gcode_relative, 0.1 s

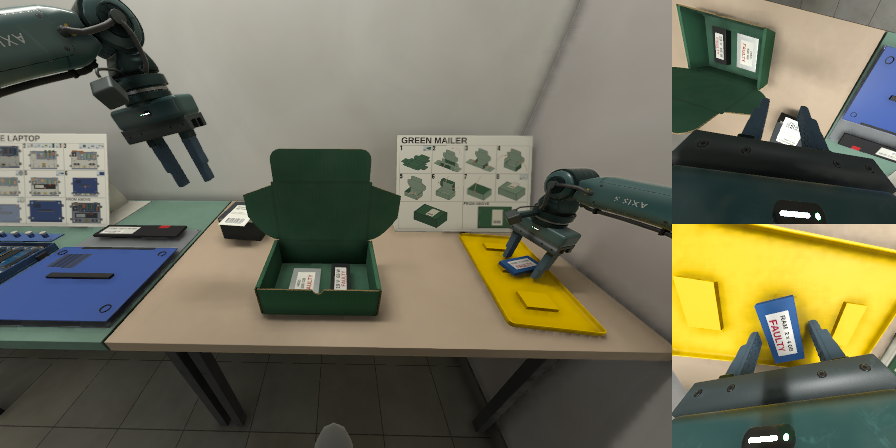R 535 -468 26, 1 1 -100, 97 23 1, 67. L 508 253 262, 0 -21 -98, 2 98 -21, 40. Base. Camera 119 -1 406, 84 -1 -54, -1 -100 0

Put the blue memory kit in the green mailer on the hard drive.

T1 G91 G1 X0.0 Y0.0 Z0.0 A0.0 B0.0 C-0.5 S62.6
